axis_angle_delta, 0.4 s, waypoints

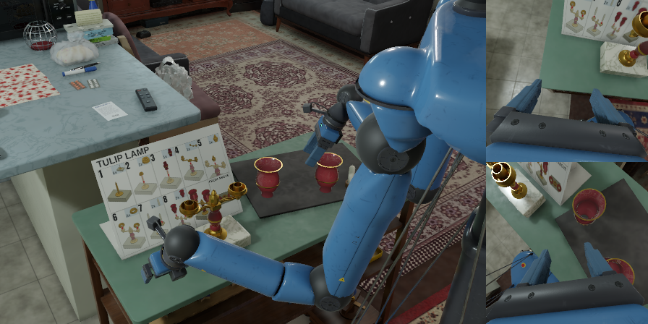R 440 -254 934, 38 24 -89, 53 -85 0, 65. L 533 327 879, 51 -27 -82, -45 -89 2, 94. Base. Camera -125 999 1783, 46 -71 -54, -84 -55 0

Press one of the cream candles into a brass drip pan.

right position: -7.2 -14.0 -4.8; rotation: -0.14 0.24 -0.96 10.0
base: 0.0 0.0 0.0
